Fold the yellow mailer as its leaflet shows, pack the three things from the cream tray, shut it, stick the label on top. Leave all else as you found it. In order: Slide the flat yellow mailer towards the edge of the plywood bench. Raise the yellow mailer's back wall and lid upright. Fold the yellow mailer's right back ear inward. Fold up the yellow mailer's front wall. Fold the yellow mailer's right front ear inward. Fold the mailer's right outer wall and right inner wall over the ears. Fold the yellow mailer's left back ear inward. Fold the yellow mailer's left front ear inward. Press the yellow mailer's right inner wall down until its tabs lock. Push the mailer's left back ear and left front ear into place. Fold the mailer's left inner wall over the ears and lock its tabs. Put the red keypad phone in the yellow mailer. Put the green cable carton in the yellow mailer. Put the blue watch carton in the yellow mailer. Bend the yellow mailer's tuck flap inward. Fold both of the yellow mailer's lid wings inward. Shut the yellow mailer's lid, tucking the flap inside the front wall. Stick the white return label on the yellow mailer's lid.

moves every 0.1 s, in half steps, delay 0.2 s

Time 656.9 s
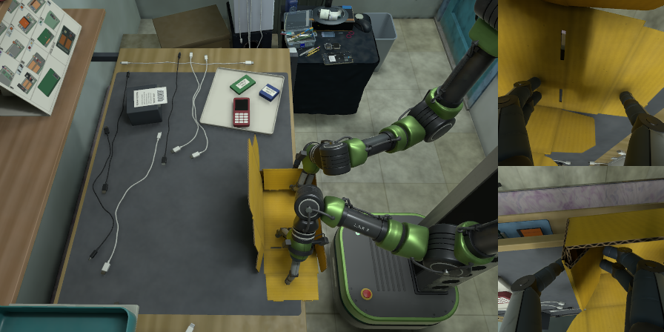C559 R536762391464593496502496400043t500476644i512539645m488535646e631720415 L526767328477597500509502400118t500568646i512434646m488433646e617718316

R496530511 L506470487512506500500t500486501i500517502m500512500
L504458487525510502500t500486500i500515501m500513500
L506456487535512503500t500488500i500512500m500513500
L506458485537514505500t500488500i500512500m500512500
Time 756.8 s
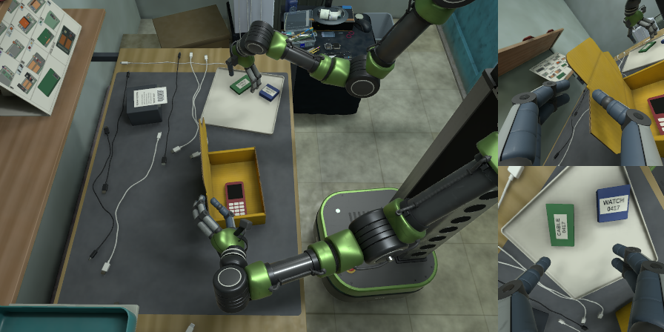C559 R494749485500600499574499433092t500445645i512554647m488554647e589716455 L474715347451497587560571536033t500526645i512475647m488476647e572701319

hold
L502496498502500500500
hold
R502500500
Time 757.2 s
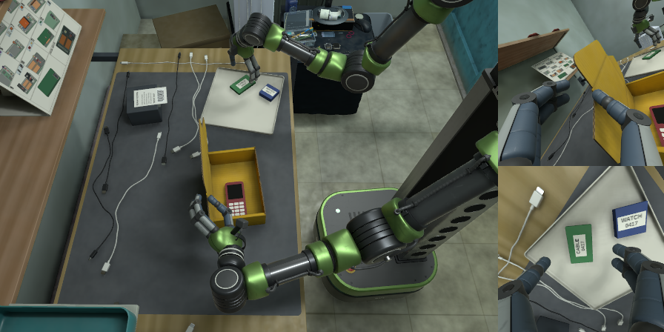C559 R494750496500600500568500427092t500445645i512554647m488554647e587715458 L472714347450494586563566541033t500526645i512475647m488476647e571700319

hold
hold
hold
L504498500
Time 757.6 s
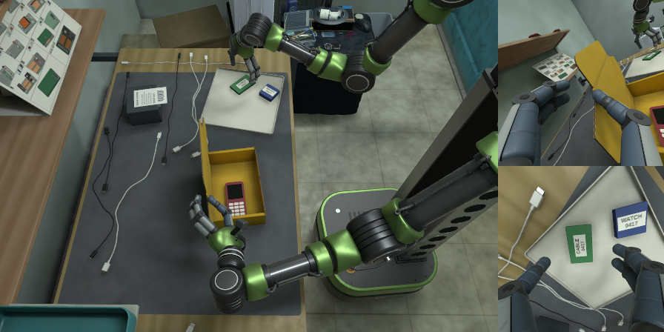C559 R494751496500600500568500427092t500445645i512554647m488554647e587715458 L472713347450494586563565541033t500526645i512475647m488476647e571700319

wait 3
R502530500t500505500i500496500m500496500
R500558500
R500574498t500505500i500496500m500496500
R500568498500500502500t500505500i500496500m500496500
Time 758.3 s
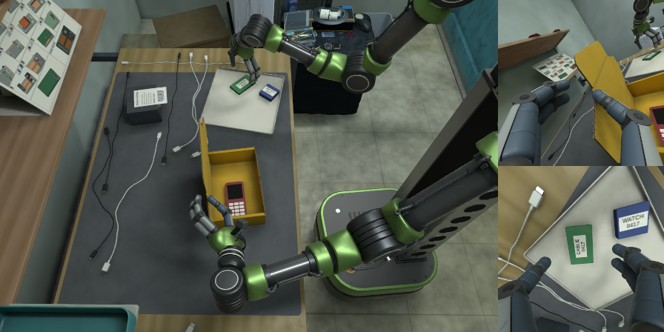C559 R494753496500600500568500427088t500447645i512553647m488552647e587715458 L472713347450494586563565541033t500526645i512475647m488476647e571700319

R500554498t500505500i500496500m500496500
R502540500t500505500i500496500m500496500
R502522500t500505500i500496500m500495500
Rt500505500i500495500m500495500
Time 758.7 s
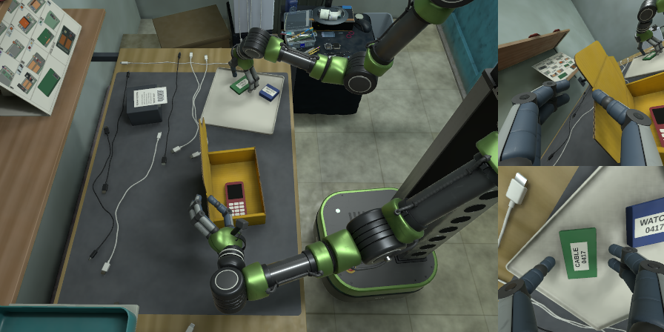C559 R494764496500600500568500427078t500453645i512548647m488548647e589715457 L472713347450494586563565541033t500526645i512475647m488476647e571700319

Rt500505500i500495500m500495500
Rt500505500m500495500
Rt500505500i500495500m500495500
Rt500505500i500495500m500495500
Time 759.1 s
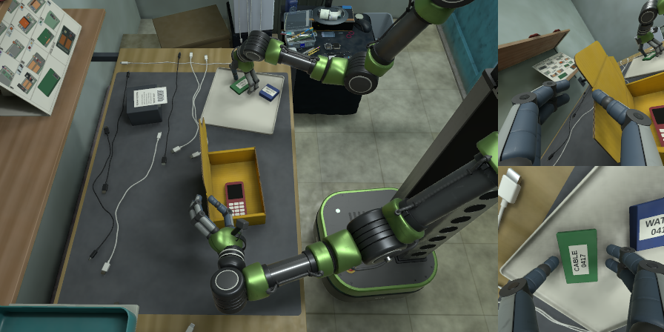C559 R494766495500600500568500427068t500459645i512545647m488544647e589716457 L472713347450494586563565541033t500526645i512475647m488476647e571700319

Rt500505500i500495500m500495500
Rt500505500i500495500m500495500
Rt500505500i500495500m500495500
Rt500505500i500495500m500495500
Rt500505500i500495500m500495500
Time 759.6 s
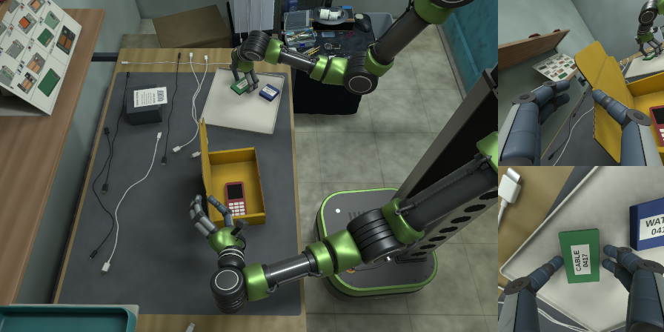C559 R494766495500600500568500427057t500466645i512540647m488538647e589716457 L472713347450494586563565541033t500526645i512475647m488476647e571700319

Rt500505500i500495500m500495500
Rt500499500i500495500m500499500
Rt500502500i500499500
R502502500498500500500t500505499i500497500m500496500
R500500502496500498500t500510498i500495499m500494499
R500500502496500496500t500510497i500494499m500493499
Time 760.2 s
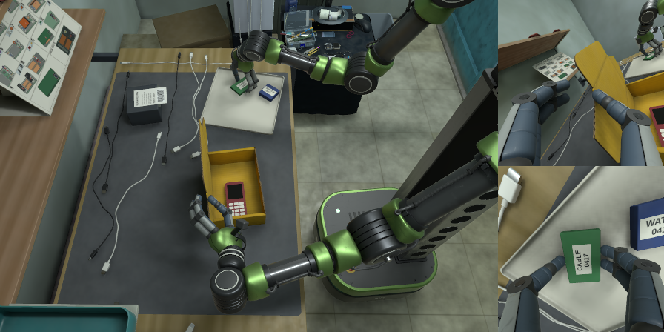C559 R494766496500600500568500427051t500468646i512536647m488536647e589716457 L472713347450494586563565541033t500526645i512475647m488476647e571700319

R502496500t500510498i500493499m500492499
R502478500
R504446498500498500500
R501420490500490500500
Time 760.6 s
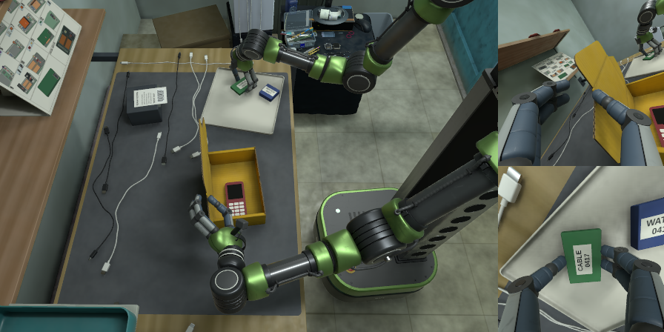C559 R494766496501600498568498427048t500471645i512536646m488536647e588715458 L472713347450494586563565541033t500526645i512475647m488476647e571700319

R502410472500478500500
R503420450500468500500
R504434430500464500500
R504454434500468500500
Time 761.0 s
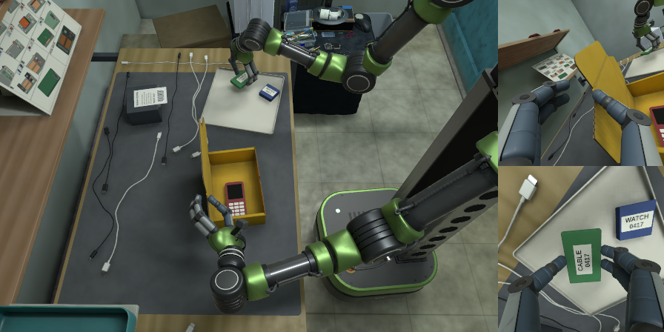C559 R494754493501600498573498432048t500471645i512536646m488536647e587715458 L472713347450494586563565541033t500526645i512475647m488476647e571700319

R503472456
hold
hold
hold
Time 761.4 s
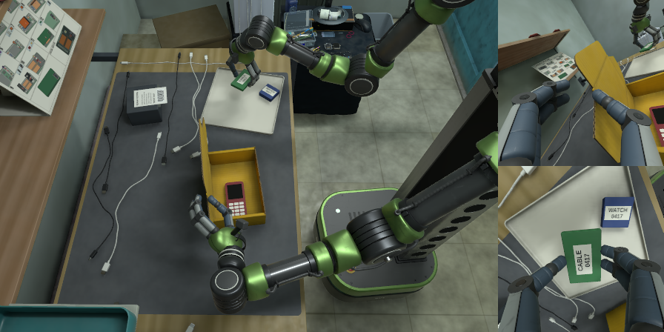C559 R494746483501600499584498445048t500471645i512536646m488536647e589716455 L472713347450494586563565541033t500526645i512475647m488476647e571700319

hold
R500494460500492500500
R499490418500482500500
R499488384500476500500
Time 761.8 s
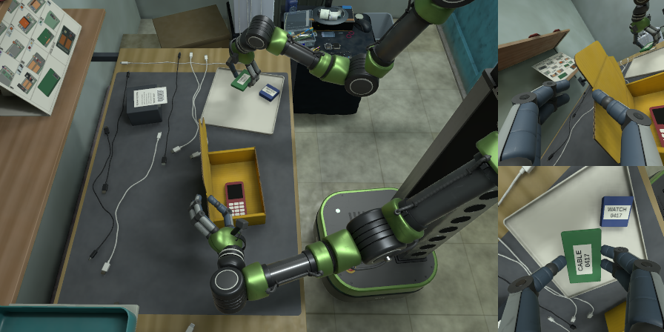C559 R494746483502600499584498445048t500471645i512536646m488536647e589716455 L472713347450494586563565541033t500526645i512475647m488476647e571700319

R501488376500474500500
R501486374498474502500
R499486376498474502500
R499486376498476502500
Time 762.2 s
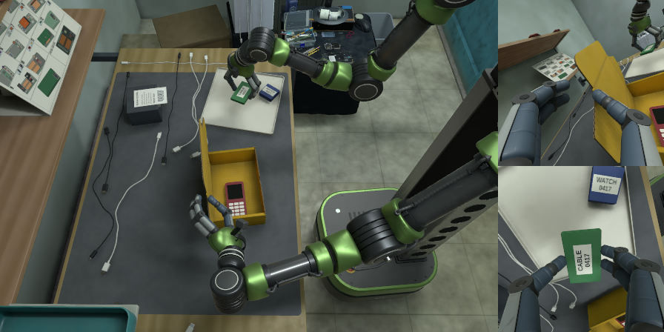C559 R494744464502600499590498457048t500471645i512536646m488536647e590716451 L472713347450494586563565541033t500526645i512475647m488476647e571700319

R499486378500476500500
R499488376500474500500
R497490376500474500500
R497492376498474500500
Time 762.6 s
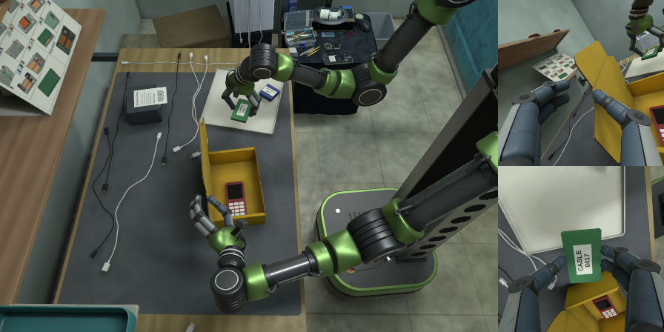C559 R493742443501600500596499471048t500471645i512536646m488536647e591717446 L472713347450494586563565541033t500526645i512475647m488476647e571700319

R495494376498474502500
R495496376498474502500
R493498376498474502500
R493498376498476500500
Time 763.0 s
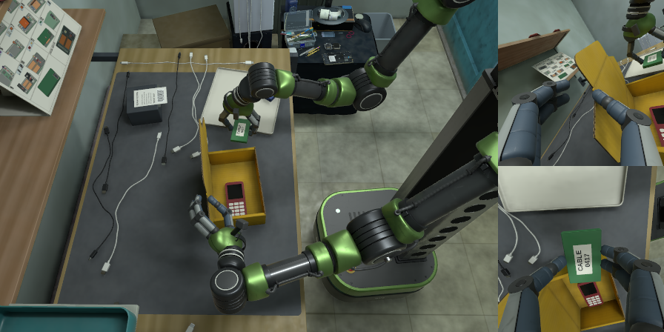C559 R492741422501600500599499486048t500471645i512536646m488536647e588716441 L472713347450494586563565541033t500526645i512475647m488476647e571700319

R493498376500476500500
R493498376500474502500
R493500376500476502500
R495504378498482502500
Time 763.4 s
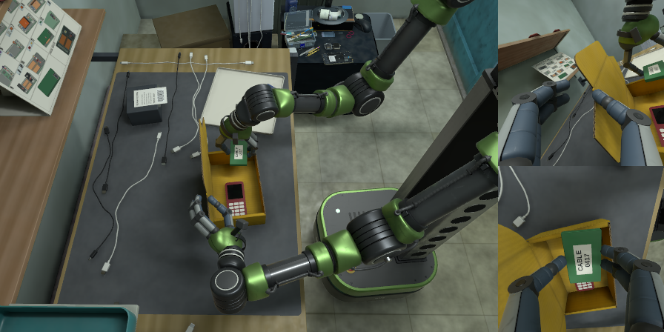C559 R491741400501600500600499501048t500471645i512536646m488536647e584713434 L472713347450494586563565541033t500526645i512475647m488476647e571700319

R495514384498490500500
R497544408
R498574436
R500590468
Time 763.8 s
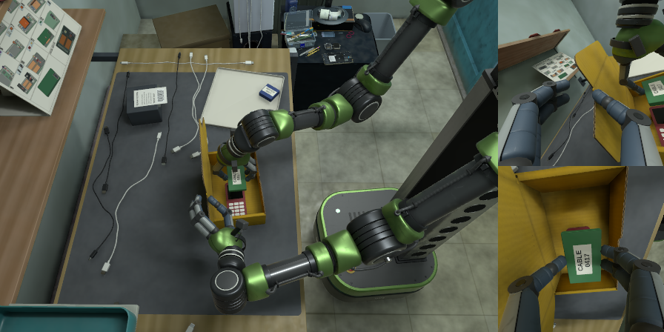C559 R489743379500600500599500511048t500471645i512536646m488536647e579709425 L472713347450494586563565542033t500526645i512475647m488476647e571700319

R501586490
R502570500
R502554502
R502530502
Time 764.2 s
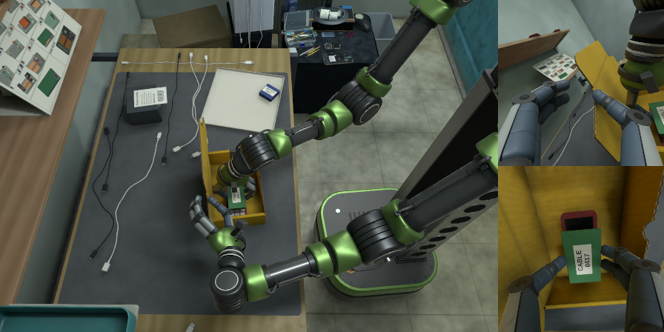C559 R489758373500600500599500511048t500471645i512536646m488536647e579708422 L472713347450494586563565542033t500526645i512475647m488476647e571700319

hold
R502502502
hold
hold
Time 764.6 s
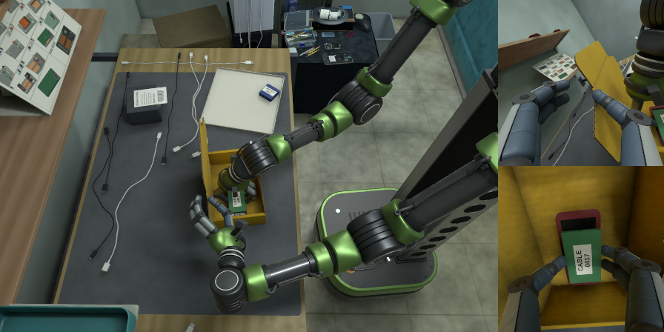C559 R489763373500600500599500511048t500471645i512536646m488536647e579708422 L472713347450494586563565542033t500526645i512475647m488476647e571700319

Rt500504499i500496499m500496499
Rt500501500i500500501m500500501
Rt500498500i500502500m500502500
Rt500497500i500503500m500503500
Rt500496500i500504500m500504500
Rt500489500i500507500m500507500
Rt500482500i500515500m500515500
Rt500478500i500518500m500518500
Ri500512500m500512500
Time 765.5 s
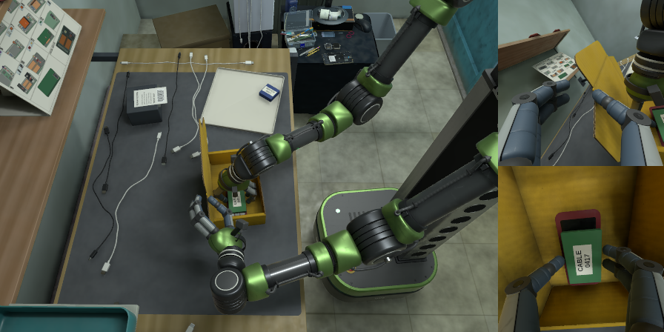C559 R489763373500600500599500511059t500465645i512541647m488541647e579708423 L472713347450494586563565542033t500526645i512475647m488476647e571700319

Ri500505500
Rt500495500
hold
R500484502
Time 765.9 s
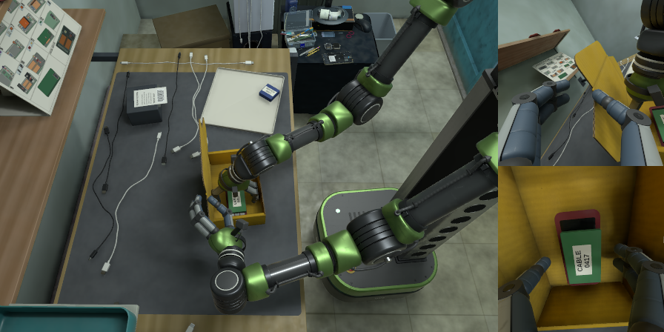C559 R489763373500600500599500511094t500445646i512556647m488556647e579708423 L472713347450494586563565541033t500526645i512475647m488476647e571700319

R500458502
R500432502
R502420502
R505420510t500500499
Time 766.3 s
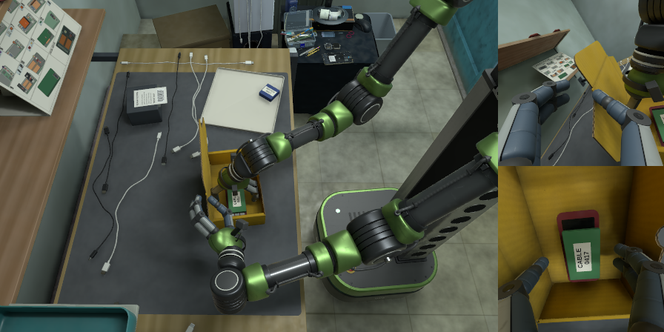C559 R489759373500600500599500511097t500442646i512556647m488556647e579708423 L472713347450494586563565542033t500526645i512475647m488476647e571700319

R507426524
R513440543t500501500
R516460561500504500500
R518478573500514500500
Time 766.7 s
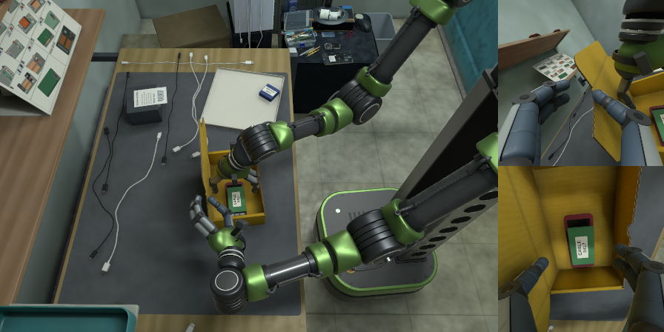C559 R489746375500600499599500511097t500442645i512556647m488556647e579708423 L472713346450494586563565542033t500526645i512475647m488476647e571700319

R521492579500528500500
R521496581500540500500
R521498581502546500500
R521500581502548500500
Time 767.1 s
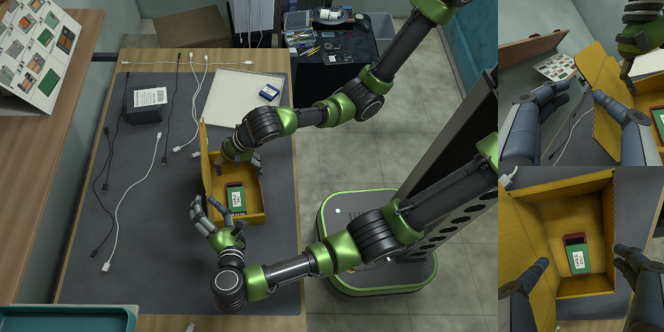C559 R492743387499600499600501501096t500443646i512556647m488556647e582711427 L472713347450494586563565541033t500526645i512475647m488476647e571700319

R521500581500548500500
R521500581500548500500
R521498581500548500500
R521498581502546498500
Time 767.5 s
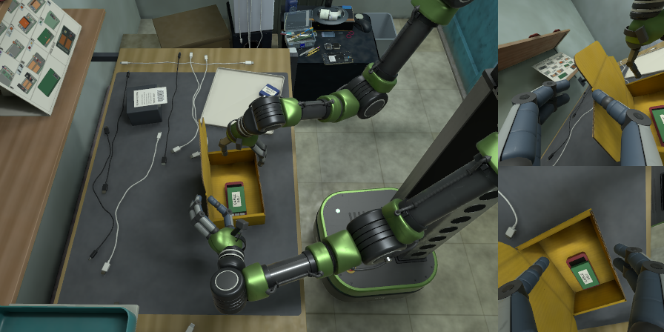C559 R495743401499600499596501473096t500443646i512556647m488556647e586714432 L472713347450494586563565541033t500526645i512475647m488476647e571700319

R521498581502546498500
R521500579502546500500
R521500579500548500500
R519500579500548500500
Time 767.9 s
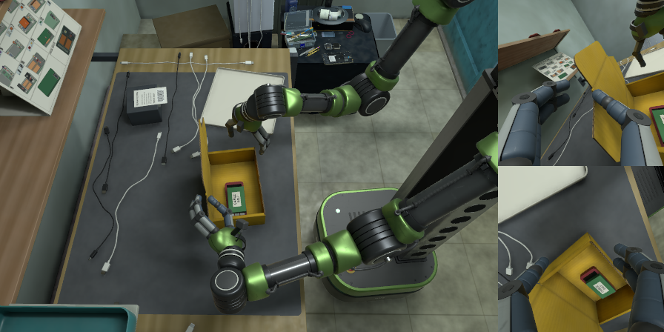C559 R499742414500600500585500448096t500443646i512556647m488556647e589715436 L472713347450494586563565541033t500526645i512475647m488476647e571700319

R521500581500548500500
R521502581502548500500
R523502581502548500500
R523504579502548500500
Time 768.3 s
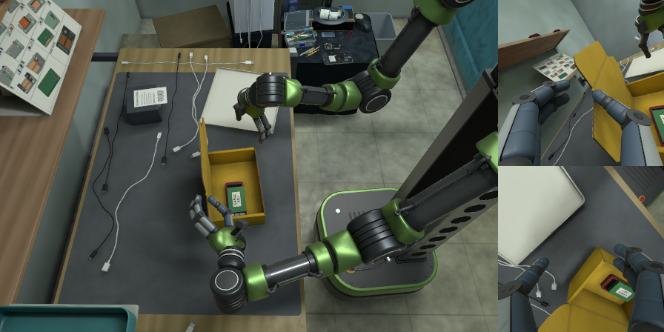C559 R502743428499600499567500426096t500443646i512556647m488556647e591716439 L472713347450494586563565541033t500526645i512475647m488476647e571700319

R525506579500546500500
R527508579500546500500
R527510577500546500500
R527510577500548498500
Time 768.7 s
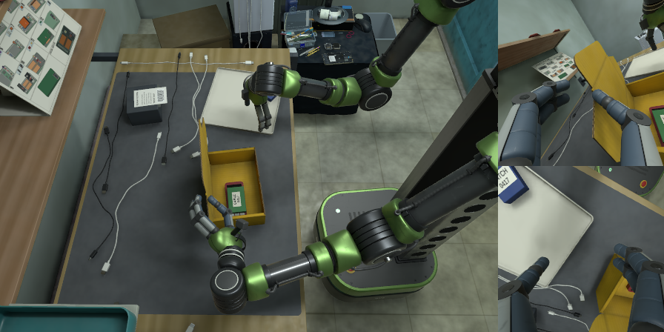C559 R506744441499600500544500410096t500443646i512556647m488556647e593717442 L472713347450494586563565541033t500526645i512475647m488476647e571700319

R525510577502548498500
R525510579502548500500
R527510579502546502500
R527510579500544504500
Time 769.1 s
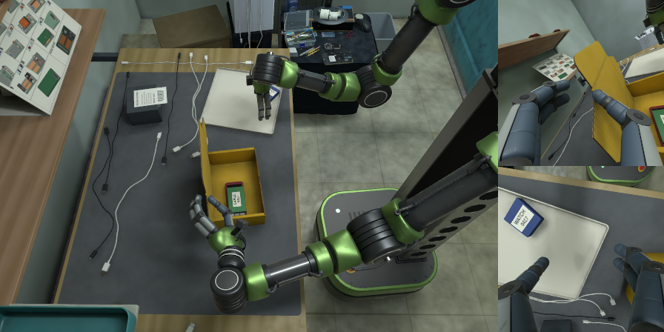C559 R510746455500600500517500401096t500443646i512556647m488556647e594718445 L472713347450494586563565541033t500526645i512475647m488476647e571700319

R527510577500540506500
R527510577500538508500
R527510577501538510500
R527510577503536510500
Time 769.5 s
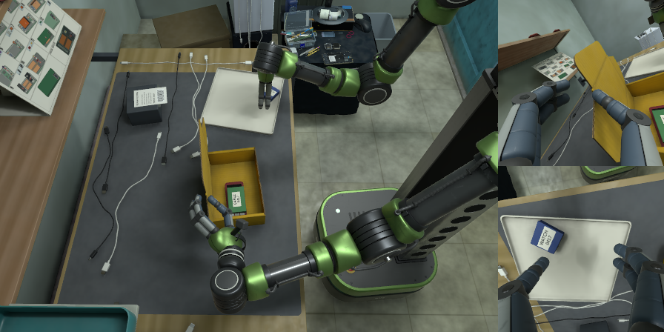C559 R514748468497600500491500400096t500443646i512556647m488556647e596718448 L472713347450494586563565541033t500526645i512475647m488476647e571700319

R528512576503536510500
R524510563502530508500
R514504539
R507500516500508502500
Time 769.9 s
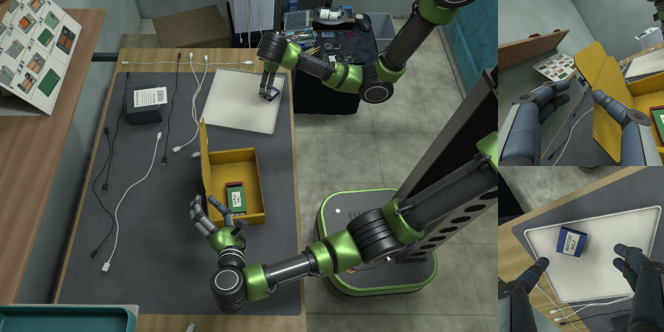C559 R518750481492600502470499405096t500443646i512556647m488556647e599719451 L472713347450494586563565541033t500526645i512475647m488476647e571700319

hold
hold
hold
hold
hold
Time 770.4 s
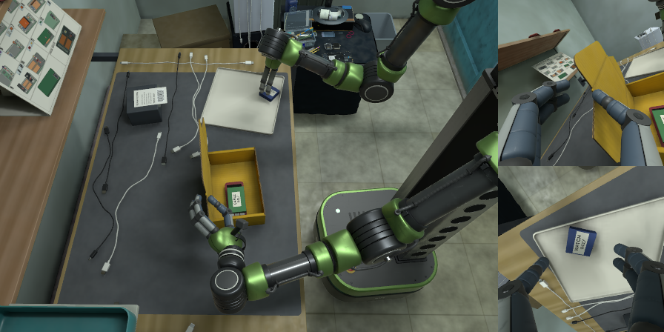C559 R519750484490599503464499407096t500443646i512556647m488556647e600719452 L472713347450494586563565541033t500526645i512475647m488476647e571700319

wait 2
R502520500t500505500i500496500m500496500
R502540500500502500500
R502558500498508496500t500505500
R502560502496518494500t500505500i500496500m500496500
R500554502494524492500t500505500i500496500
